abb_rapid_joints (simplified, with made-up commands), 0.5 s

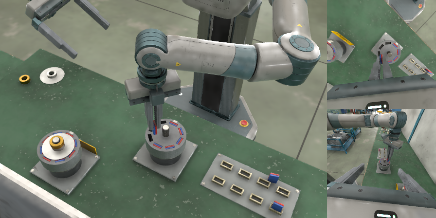R joints 67 34 -33 93 -70 87 -32, 627 -101 319, -4 86 -51, 100 1 -5, 128. L joints 92 27 -80 84 90 -100 -72, 681 147 170, 0 0 -100, -78 63 0, 9. Torso joints 691. Camera 1182 503 936, -55 -36 -75, -55 84 0
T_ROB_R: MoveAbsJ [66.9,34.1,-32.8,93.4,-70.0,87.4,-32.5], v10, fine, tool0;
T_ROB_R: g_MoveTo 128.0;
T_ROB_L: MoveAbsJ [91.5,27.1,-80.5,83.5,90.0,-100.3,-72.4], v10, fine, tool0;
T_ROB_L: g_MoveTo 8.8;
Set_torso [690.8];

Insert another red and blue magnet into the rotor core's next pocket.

T_ROB_R: MoveAbsJ [66.9,34.2,-32.7,93.4,-70.0,87.3,-32.5], v10, fine, tool0;
T_ROB_L: MoveAbsJ [89.4,26.0,-81.0,83.7,88.2,-98.3,-74.6], v60, fine, tool0;
T_ROB_L: g_MoveTo 0.0;
